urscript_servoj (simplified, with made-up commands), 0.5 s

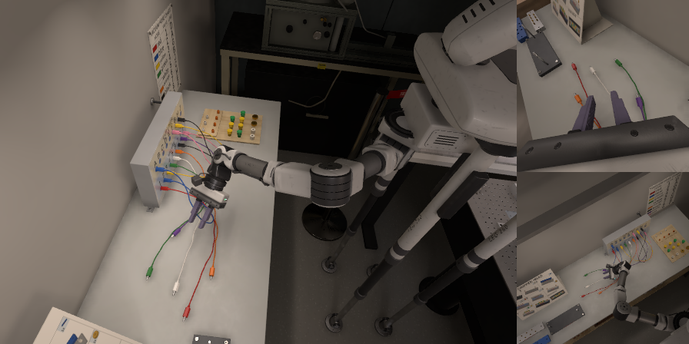R joints -52 107 114 101 120 83 -119, 814 210 940, 30 65 -70, 90 -43 0, 29. Torso joints 677. Base. Camera 645 717 1760, 0 -67 -74, -99 -9 9
servoj([-0.9153, 1.8595, 1.9908, 1.7545, 2.0994, 1.4438, -2.0808])
rq_move(189)
set_torso([0.677])
set_base([0.000, 0.000, 0.0000])

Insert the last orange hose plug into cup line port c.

servoj([-0.9512, 1.7895, 2.0297, 1.6495, 2.0271, 1.5805, -2.2641])
